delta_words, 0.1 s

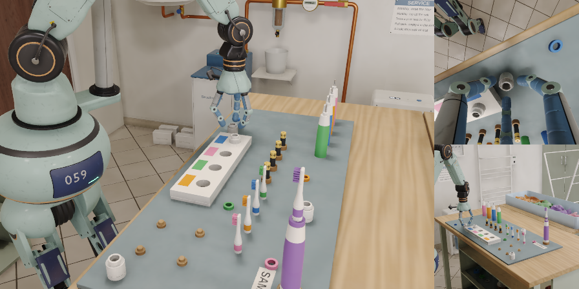R 44 432 1055, 0 100 0, 97 0 26, 42, tips 0 -29 147, 26 15 147, -25 14 147. Base. Camera 486, 0 43 90, 100 0 0

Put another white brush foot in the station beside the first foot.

R down 8 near 1 tipright 1 close 9t500505500i495498500m505498500
